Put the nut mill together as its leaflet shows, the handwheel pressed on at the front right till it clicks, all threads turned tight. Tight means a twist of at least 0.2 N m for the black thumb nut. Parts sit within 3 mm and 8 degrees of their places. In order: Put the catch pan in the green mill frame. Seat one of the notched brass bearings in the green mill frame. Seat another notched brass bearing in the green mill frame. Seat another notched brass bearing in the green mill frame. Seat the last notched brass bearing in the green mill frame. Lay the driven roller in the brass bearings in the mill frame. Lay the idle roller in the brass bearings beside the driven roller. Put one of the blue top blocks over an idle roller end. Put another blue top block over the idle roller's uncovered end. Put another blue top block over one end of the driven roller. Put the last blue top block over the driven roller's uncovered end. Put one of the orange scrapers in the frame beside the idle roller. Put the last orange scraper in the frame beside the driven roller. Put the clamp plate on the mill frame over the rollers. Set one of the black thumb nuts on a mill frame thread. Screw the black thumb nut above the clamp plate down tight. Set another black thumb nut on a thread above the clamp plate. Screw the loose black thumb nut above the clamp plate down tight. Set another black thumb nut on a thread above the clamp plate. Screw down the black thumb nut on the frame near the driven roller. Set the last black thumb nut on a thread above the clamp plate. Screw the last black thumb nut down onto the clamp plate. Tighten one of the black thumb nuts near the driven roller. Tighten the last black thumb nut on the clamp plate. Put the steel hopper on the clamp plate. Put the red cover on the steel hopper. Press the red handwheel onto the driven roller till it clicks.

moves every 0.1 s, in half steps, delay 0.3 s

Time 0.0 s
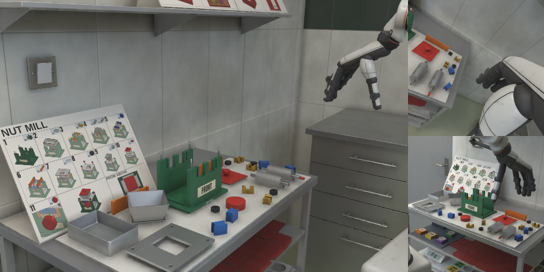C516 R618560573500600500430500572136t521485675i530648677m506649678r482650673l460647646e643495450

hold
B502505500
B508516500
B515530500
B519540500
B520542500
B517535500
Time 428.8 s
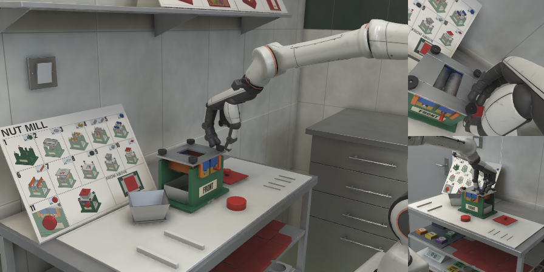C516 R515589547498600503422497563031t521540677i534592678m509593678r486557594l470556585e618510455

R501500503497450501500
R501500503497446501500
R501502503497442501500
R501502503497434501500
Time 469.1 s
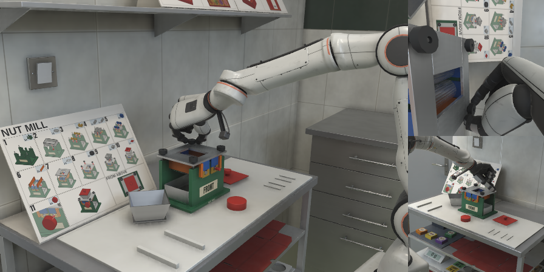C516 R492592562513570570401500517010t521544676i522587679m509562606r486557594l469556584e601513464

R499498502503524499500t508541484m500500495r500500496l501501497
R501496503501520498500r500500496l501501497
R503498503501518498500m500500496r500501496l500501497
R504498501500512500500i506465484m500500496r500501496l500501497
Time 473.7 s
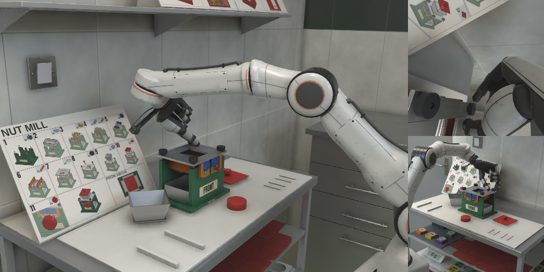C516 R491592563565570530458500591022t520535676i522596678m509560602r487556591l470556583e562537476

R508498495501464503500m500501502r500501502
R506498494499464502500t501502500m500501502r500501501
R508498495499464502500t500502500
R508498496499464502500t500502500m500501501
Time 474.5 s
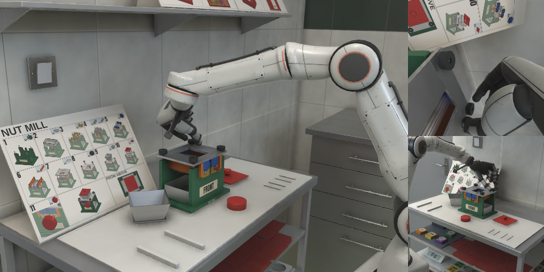C516 R491591563544569557420501561020t523538677i522596678m509561605r486557594l470556585e584520468

R510498497499466502500
R511498498499464502500
R510498497497464501500
R510498497497466501500
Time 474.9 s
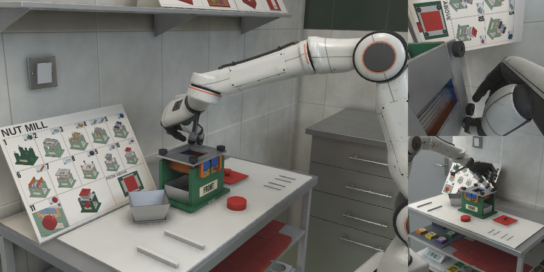C516 R492591563528569567407501538020t521538677i522596678m509562605r486557594l470556585e595515465

R509496499499468502500
R506496500499480502500
hold
hold
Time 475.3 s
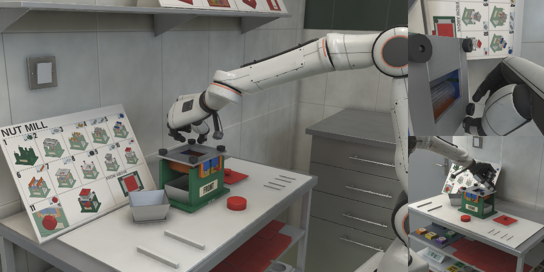C516 R492592562510569571401501513020t521538677i522596678m509562605r486557594l470556585e603513463

R503498499499500502500
hold
hold
R504502501t500503500
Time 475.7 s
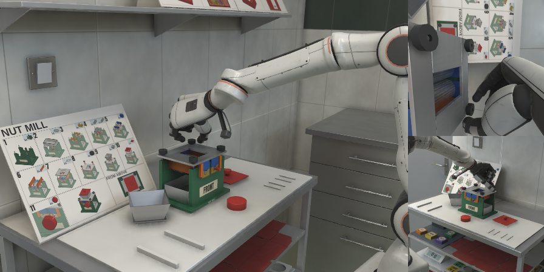C516 R492591562507570571400500510020t521538677i522596678m509562605r486557594l470556585e604513463

R504504501t500506500i499497501
hold
Rt500505500i500495500
Rt500505500i501492500
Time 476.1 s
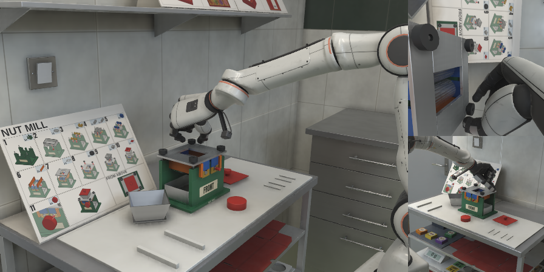C516 R492592563507570571400500510017t521541677i522596678m509562605r486557594l470556585e604513463

R501498498500502500500t500505500
R498500499500516500500t500499500i500494500
R496500501500530500500t500503499i500497499
R495500502500536500500t502517495i502484495m500500498r500500498l500500498
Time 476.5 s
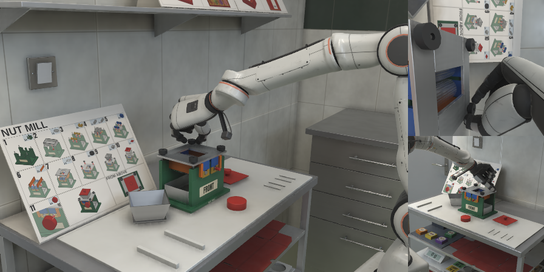C516 R492592562507570571401500510009t521545677i522589679m509562605r486557594l470556585e604513463

R495498502500536500500t504532489i505471489m500499495r500500496l500500496
R497498501502530501500t506541483i507463483r500500496l501500496
R498496499503524499500m500500495r500500496l501501496
R500496500501520498500t509542483m500500495r500500496l501501496
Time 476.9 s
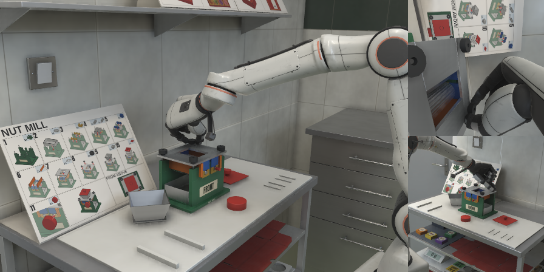C516 R492592563524570567406500533006t519546677i522585678m509562604r486557592l470556583e597515465

R500496500500518500500t509541483i506465484r500501496
R503496499500512500500m500500496r500501496l500501497
Ri506466485m500500496r500501496l500501497
hold
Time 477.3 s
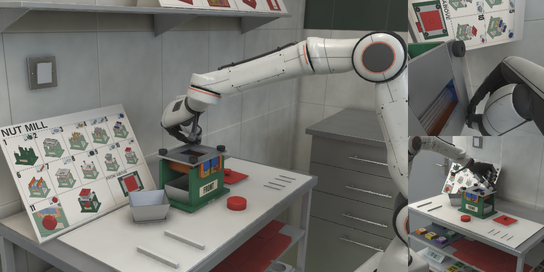C516 R491592563534570563412500547006t518546677i523584677m509561597r486557586l470557578e591517466

Rt510541483m500500496r499501496l500501497
R504496499500504500500
R503496499500510500500t511541483m500501497r499502498l500501497
R502496501500518500500
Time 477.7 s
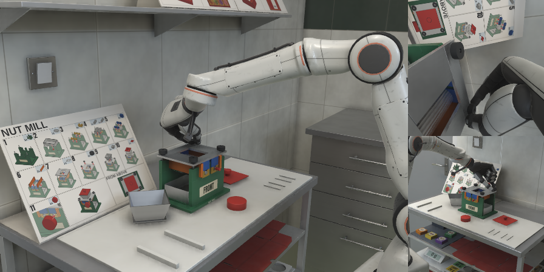C516 R491592563535570563413500549006t518546677i522584677m509562593r486558582l470558575e590517467

R500496500500522500500m500502498r500502499
R500496500500524500500
R500496500501524498500
R502496501501524498500t512542483r500501499
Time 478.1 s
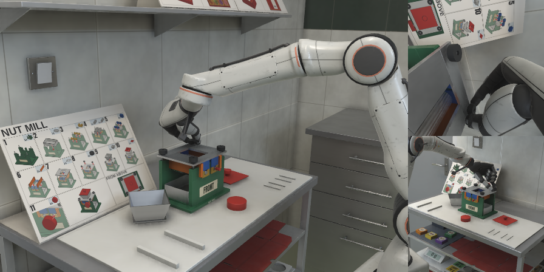C516 R491592563541570559418500557006t518546677i522584677m510563590r486560580l469559572e586519468

R502496501500524500500
R502498501500522500500
R503498499501514498500
hold
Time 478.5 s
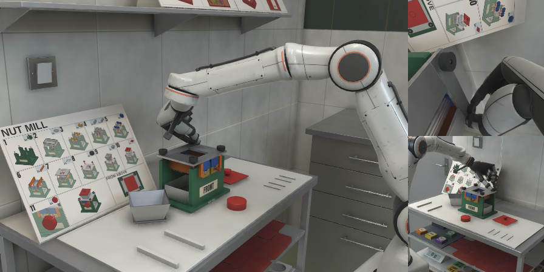C516 R491592563549570552428500569007t518546677i522584677m510564589r486561579l469559572e579522470

R505496498500504500500t513542482i506467486
hold
R503498497500504500500
R501498498500512500500
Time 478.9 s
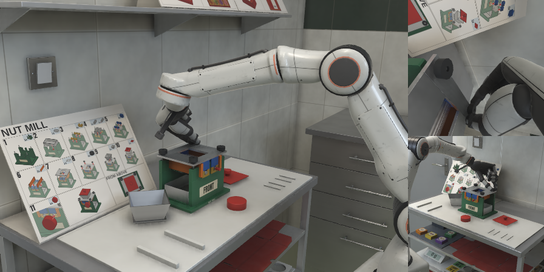C516 R491592563552570549431500573007t518546677i522584677m510564589r486561579l469559572e577524470

R500500500498520499500
R500500500498522499500t513542482i504466485
R500500500499524497500
R500500500501524498500
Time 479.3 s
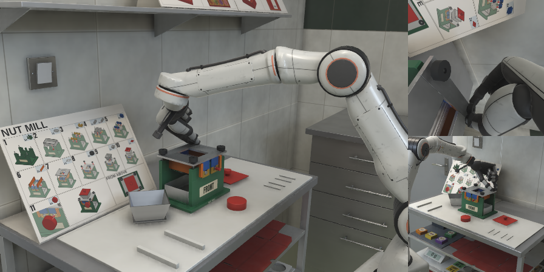C516 R491592564555570546437500577007t519546677i525584678m510564589r486561579l469559572e574526471

R502498501500524500500
R502498501500524500500t516542482i506467486
R502498501499524497500
hold
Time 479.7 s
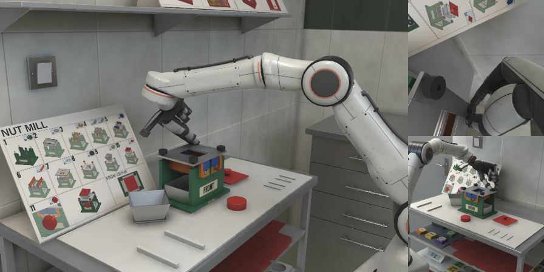C516 R491592564561570537449500586007t518546677i522584677m510564589r486561579l469559572e567532474

hold
R501500496500504500500
hold
Rt512533488i502474490
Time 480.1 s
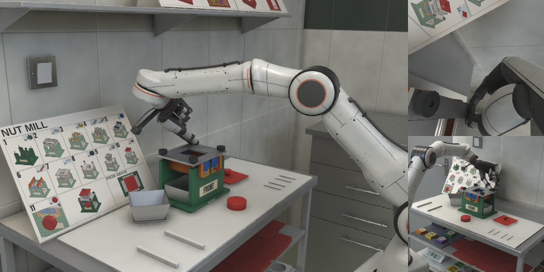C516 R491592564565570531457500590007t519546677i525584678m510564589r486561579l469559572e563536476

Rt504511497i500491497
R503498497t500499500i501500500
Rt501499500i501501500
Rt501498500i501501500
Rt501498500i500501500
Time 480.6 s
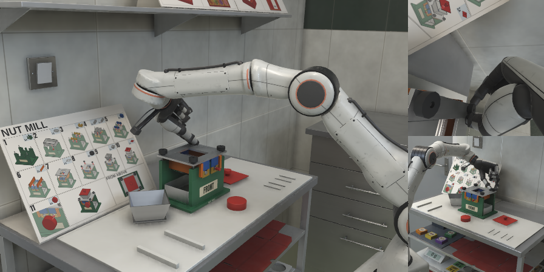C516 R491592564565570531457500590008t518545677i523585678m510564589r486561579l469559572e562537476

Rt501493500i500505500m500499502r500499502l500499502
Rt502491500i498510500m500499508r500496505
Rt502492499i497511499m500497511r500497509l500499506
Rt503495499i497504500m499498510r500499506l502496506
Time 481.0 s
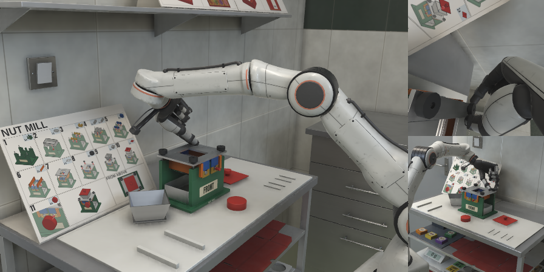C516 R491592563565570530458500591012t519543677i524588678m510564589r486561579l469559572e562537476

Ri499499500m499500508r500500504l501498507
Rt503500500m500500503r500500503l500501504
R503498499500498500500t503501501m500501503l500501504
R503496497500486500500m500501502r500500503
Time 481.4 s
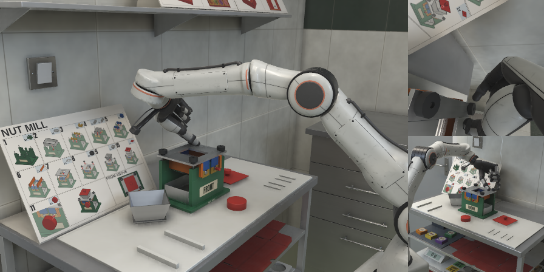C516 R491592564566570530459500591023t520535676i521598678m509561601r486558588l470556579e562537476

R506496496502472501500t503502501r500500503l501499503
R508496495501466503500t503503500r500500503
R506498494499464502500m500500501
R506498496499464502500t501502500
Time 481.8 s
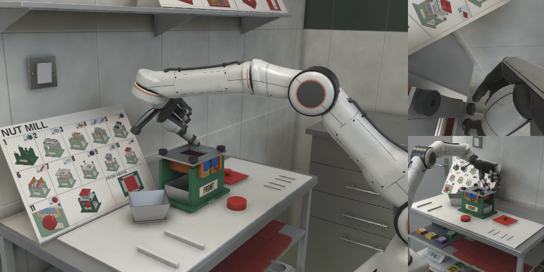C516 R491591563564569534452501588023t522535677i522596678m509562604r486557591l469556583e566532474

R508498495499464502500
R510498495499466502500
R510498495499466502500t500501500
R508498496499464502500t499500500
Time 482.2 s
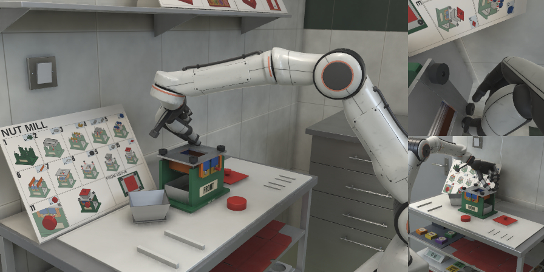C516 R491591563553569550431501572020t523538677i522596678m509562605r486557593l470556585e578523470

R510498497499464502500
R510498497499466504500t498499500
R510498497499464504500
R511498498499464502500
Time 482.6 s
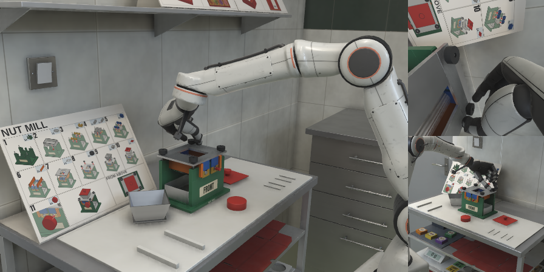C516 R491591563539569562415501552019t523538677i522596678m509562605r486557593l470556585e590517467

R511498498497466501500
R510498497497464501500
R509498499499468502500
R508496501499480502500
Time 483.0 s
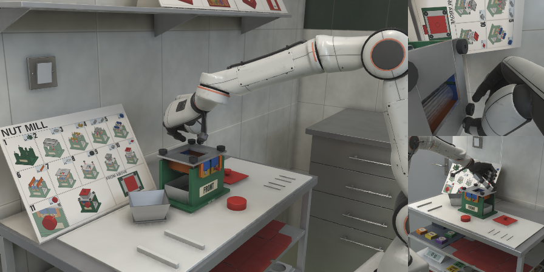C516 R492592563521569569404501528020t521538677i522596678m509562605r486557593l470556585e600514464

hold
R502498501
hold
Rt500503500i499498500
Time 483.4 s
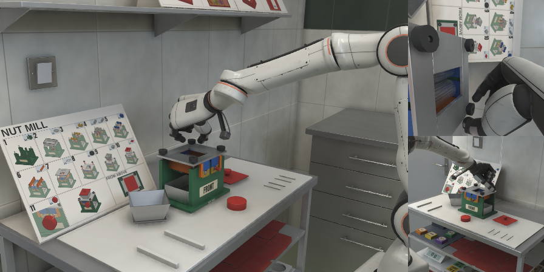C516 R492591562507569572400500510020t521538677i522596678m509562605r486557593l470556585e604513463

R503500499t500505500i499496500
R503504499t500505500
Rt500505500i500495500
Rt500504500i501495500
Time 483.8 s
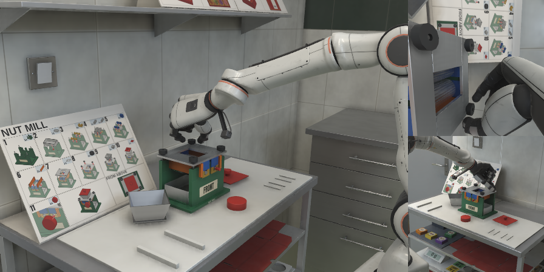C516 R492591563507570571400500510018t521539677i522595678m509562605r486557593l470556585e604513463

Rt500504500i500495500
R500498500500502500500t500505500i500495500
R498498499500516500500t500499500i500495500
R496500501500530500500i500497500
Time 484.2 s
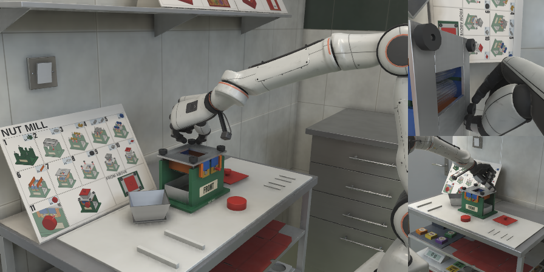C516 R492592562507570571400500510010t521544677i522589678m509562605r486557593l470556585e604513463

R495500502500536500500t502515495i502486495m500500498r500500499l500500498
R497498503502536501500t504531489i505473489m500499495r500500496l501500496
R497498501502530501500t506542483i507463483
R498496499502524501500t508541484i507465484m500500495r500500496l501501496
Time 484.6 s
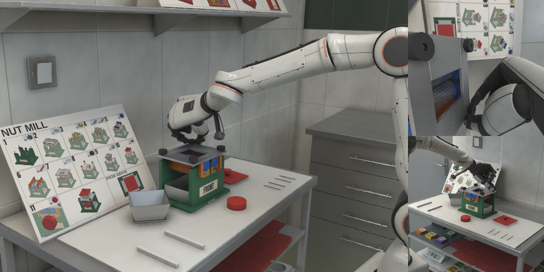C516 R492592562517570569403500524010t520543677i522586679m509562605r486557593l470556585e599514465

R500496500500520500500m500500495r500500496l501501496
R500496500501518498500t510541484i506466485r500500496
R503496499501512498500m500500496r499501496l500501497
Rt511542483m500500496r499501496l500501497
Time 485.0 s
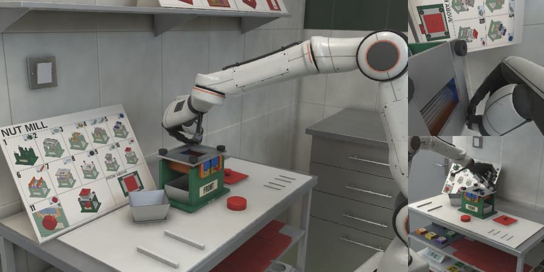C516 R491593563531570564410500543007t517545676i522584677m509562600r486557589l470557580e592516466

hold
Rt511543482i505467485m500500496r500501496l500501497
R504496499500504500500
R503496499500512500500t512542483m500501497r500502498l500501498
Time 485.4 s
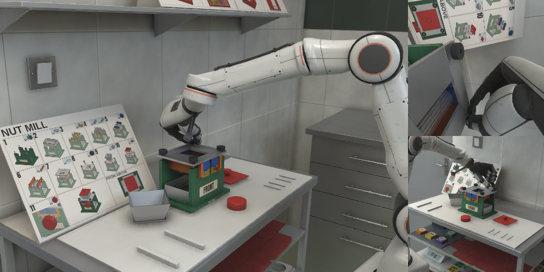C516 R491592563535570563413500549007t517545677i524584677m509562594r486558584l470558576e590517467

R500498500501520498500
R500498500501522498500m500502498r499502499
R500498500499522497500
R500498500499524497500
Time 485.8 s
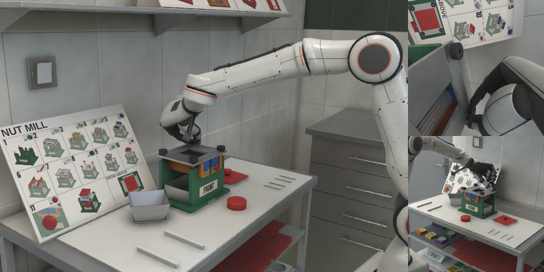C516 R491592563537570561415499552007t518545677i524584677m509562591r486559581l469559573e588518467

R500498500501524498500t513543483i504467486r500501499l500500499
R502498501501524498500t514544482
R504500506501522498500
R504502506500514500500t511540483i504466485
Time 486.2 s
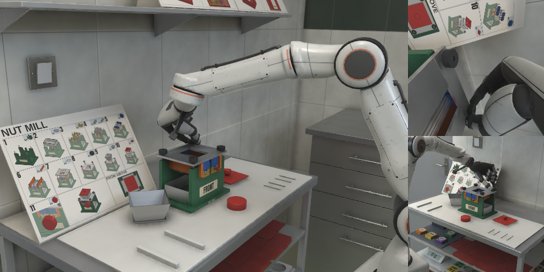C516 R491592563546570554424500565008t518545677i524584677m509564589r485560580l469559573e581521469

hold
hold
R508500503501502498500t506521494i501482494
Rt501500500i501500500
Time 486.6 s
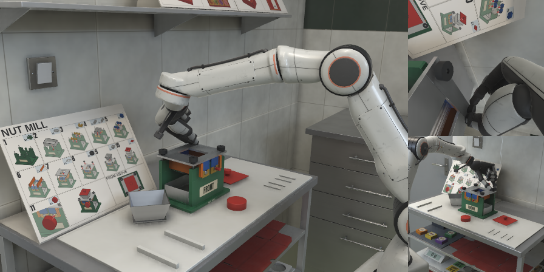C516 R490592562552570549432500573006t520547677i525584678m509564589r486561579l468559572e577524470

Rt500499500i500501500
Rt500499500i500501500
R507500505t500498500i499501500
Rt500498500i500501500
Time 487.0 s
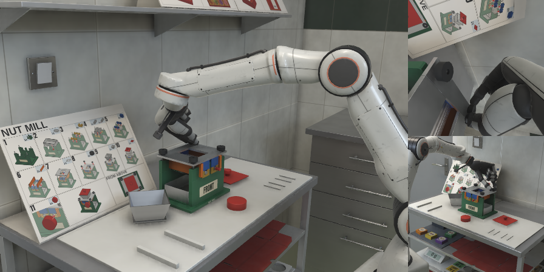C516 R490592562553570549432500573008t519545677i525586678m509564589r486561579l468559572e576524470

Rt501491499i499508499m500498506r500498505l501498504
Rt502491499i498510499m500499508
Rt503491500i498507500m500499508r500498510l501497508
Rt503495500i498501500m499500509r500498507l500499505
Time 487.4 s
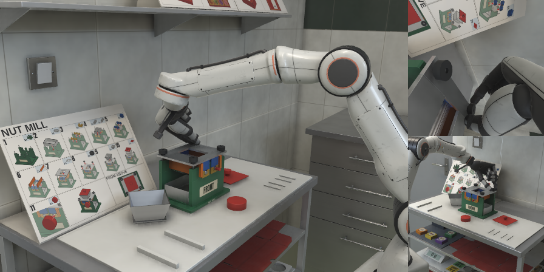C516 R491592563553569549433500574012t519543677i524588678m509564589r486561579l468559572e576525471

Rm499500503r500500505l501499503
Ri499498500m500500503r500500503l501500502
R504498499500494500500t504499501m500500503r500500503l501500502
R505496498500480500500t504500501m500499505l500500502
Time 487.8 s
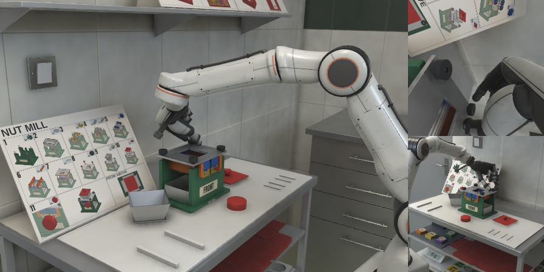C516 R491592563553569549432500574023t520535676i522596678m509562600r486558589l469556580e576525471

R508494496499470502500t504501501m500500503r500499502l500500503
R510496495499466502500t503502501m500500502
R510498497499466502500t501502501r500500501
R510500497499468502500t501502500
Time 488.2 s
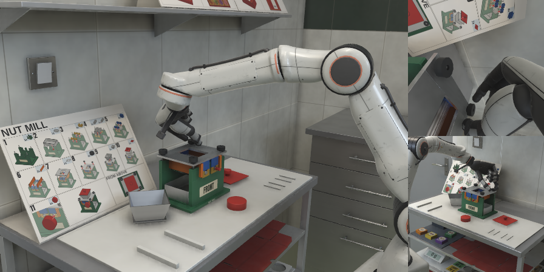C516 R491592563549569553426501567023t522534676i521596678m509561604r486558592l469556582e582521469

R510500497501468503500t500502500
R510500497501468503500t500502500
R509498499499466502500t500502500
R509498499497466501500
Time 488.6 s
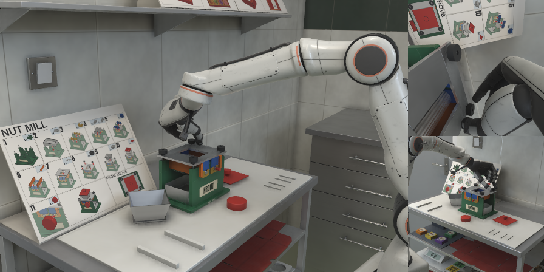C516 R491591562535569563412501547021t522536677i521595678m509561605r486557594l469556584e592516466

R511498500497468501500
R511498500499466502500t500500499
R508496501499474502500
R506496502499488502500t499499500l501499500
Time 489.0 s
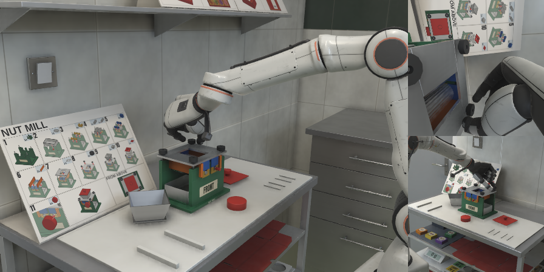C516 R492592562518569570403501524019t522538677i521595678m509561605r486557594l469556584e601513464

hold
hold
hold
R502500501t500506500i500495500
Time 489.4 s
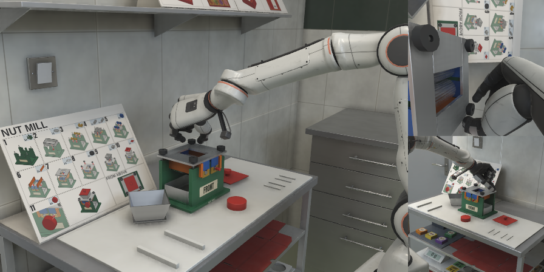C516 R492592562507569572400500510019t522538676i521595678m509561605r486557594l470556584e604513463

hold
R503500499499500502500t500506500i500495500
Rt500505500i501495500
Rt500505500i501495500
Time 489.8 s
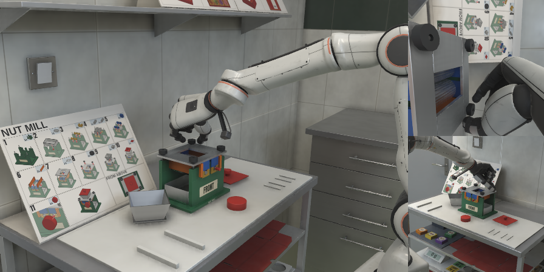C516 R492592563507570571400500510014t522542677i521592678m509561605r486557594l470555584e604513463

R502498501500502500500t500500499i500495500
R500500500500514500500t500499499i500495500
R497500501500526500500t501509498i501493498m500500499r500500499
R495498502500532500500t502525493i503479492m500500496r500500496l500501497
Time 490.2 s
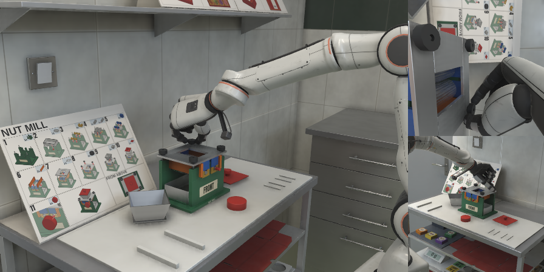C516 R492592562507570571401500510009t521545677i522588678m509561605r486557594l470555584e604513463

R497498501500532500500t504538486i506467485m500499495l501501496
R498498499502524501500t506541484i507465484m500500495r500500496
R500496500502516501500t507537486i506469487m500500495r500500496l501501496
R503496499501510498500t509541484i507467485m500500495r500500496
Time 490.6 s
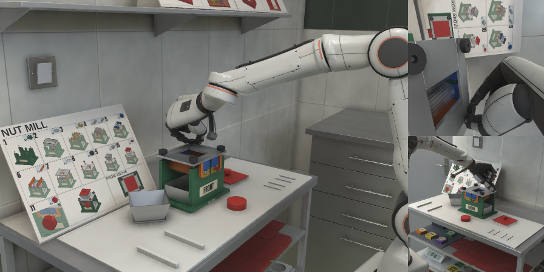C516 R492592563522570568405500531006t519546677i522584677m509562602r486557591l470556582e598514465

R502498501501510498500i505467485m500500496r500501496l500501497
R499500497500510500500i501466484m500500496r500501496l500501497
R502496501500512500500t510541483m500500496r500501496l500501497
R500498500500512500500
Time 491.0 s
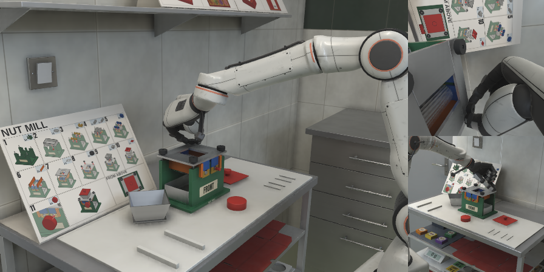C516 R491592563528570566408500540006t518546677i522584677m509561596r486557586l470557578e594515466

R501500498501512498500m500501496r499501497l500501497
R501500498499510497500
R501500498499510497500
R501500498499512497500t510542482i501468485m500502499r500502498l500501499
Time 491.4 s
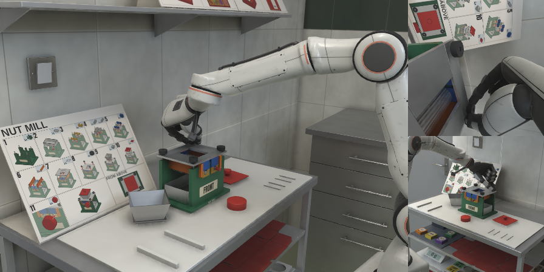C516 R491592563533570564412499547006t520545677i528584677m509562592r486558582l469558574e592516466

R501500498501512498500
R501500498501512498500
R503498499499512497500
R503496499498512499500t514543482i505469487r499501500
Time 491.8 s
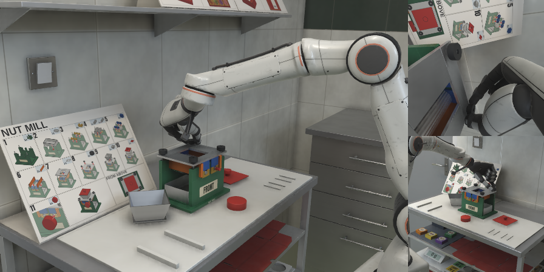C516 R491592563537570561415499553008t518545677i524583677m509564589r486560580l469560572e589518467

R503496499500514500500
R502496501501514498500
R502496501500512500500
R502496501500512500500
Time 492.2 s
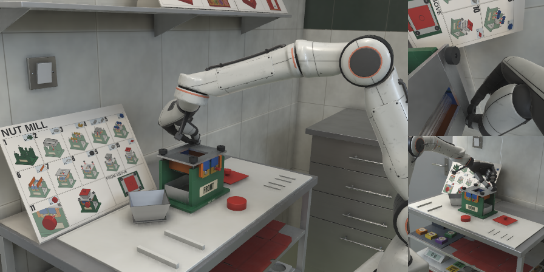C516 R491592563542570558419499559008t518545677i522584677m509564589r485561580l469560572e585519468

R502496501500514500500
R502496501501514498500
R502496501500514500500t515543482i506469487
R502498501500514500500
